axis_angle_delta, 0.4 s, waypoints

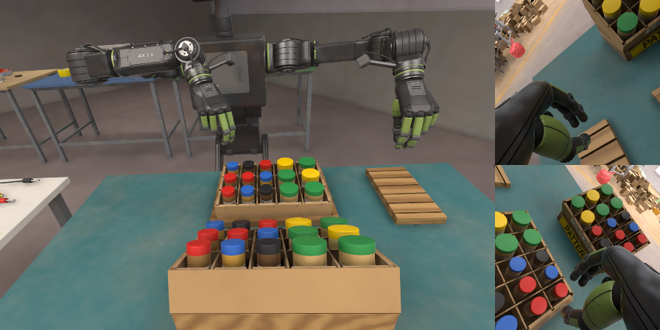R 432 23 1015, 1 1 -100, 85 53 1, 37, tips 15 21 124, 24 73 125, 6 73 126, -10 41 65, -21 40 59. L 481 457 1005, 0 -1 -100, -100 1 0, 15, tips 15 -32 124, 24 -62 126, 7 -62 125, -10 -41 66, -21 -39 59. Base. Camera 1088 138 1317, -85 -7 -51, -4 100 -7

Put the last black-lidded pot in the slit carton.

right position: -2.4 -4.1 -0.4; rotation: -0.30 0.24 0.92 2.9; gripper: 3.7; thumb: 0.0 0.0 0.0; ring: 0.0 0.0 0.0; little: 0.0 0.0 0.0
left position: 0.0 0.0 0.0; rotation: 0.73 0.63 0.27 0.1; gripper: 1.5; thumb: 0.0 0.0 0.0; index: 0.0 -0.1 0.0; middle: 0.1 0.0 -0.1; ring: 0.0 0.0 -0.1; little: 0.1 0.0 0.0
base: 0.0 0.0 0.0
